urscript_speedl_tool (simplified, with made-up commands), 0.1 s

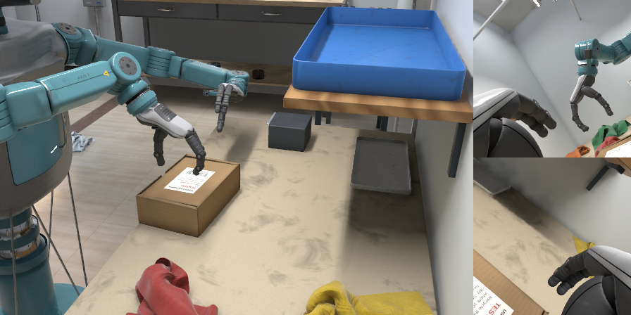R -124 467 949, 4 100 6, 93 -1 -37, 73, tips 15 3 124, 21 91 125, 4 91 125. L -45 468 1216, -18 57 -80, -5 81 59, 73, tips 15 -3 125, 21 -90 125, 4 -91 126. Base. Camera 621, 0 43 90, 100 1 0

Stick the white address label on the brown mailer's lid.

right: speedl(in_tool([-0.207, 0.025, -0.078, 0.00, 0.00, 0.00]), a=5)
right: rq_move(61)
right: set_thumb([0.000, 0.000, 0.000])
right: set_index([0.000, 0.000, 0.000])
right: set_middle([0.000, 0.000, 0.000])
left: speedl(in_tool([0.000, 0.000, 0.000, 0.00, 0.00, 0.00]), a=5)
left: rq_move(61)
left: set_thumb([0.000, 0.000, 0.000])
left: set_index([0.000, 0.000, 0.000])
left: set_middle([0.000, 0.000, 0.000])
set_base([0.000, 0.000, 0.00])
